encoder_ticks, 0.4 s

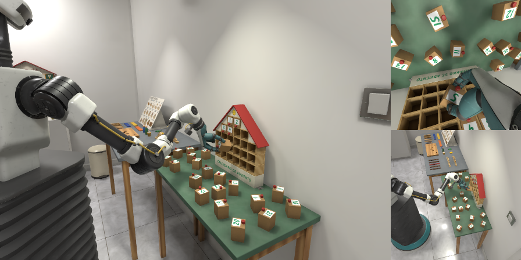R joints 32 33 85 2 -87 -93, 516 -592 179, 17 -93 -34, 37 38 -85, 36, tips 15 21 124, 23 72 125, 6 72 125, -10 42 56, -22 42 51. Torso joints 284. Base. Camera -483 -710 506, 94 23 -24, 23 -97 -2
2410,2429,3018,2075,1053,991,36,15,21,124,23,72,125,6,72,125,-10,42,56,-22,42,51,284,0,0,2048

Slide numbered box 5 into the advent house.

2451,2403,2980,1926,999,702,22,16,37,121,22,64,123,6,65,123,-11,43,56,-21,41,52,284,0,0,2048
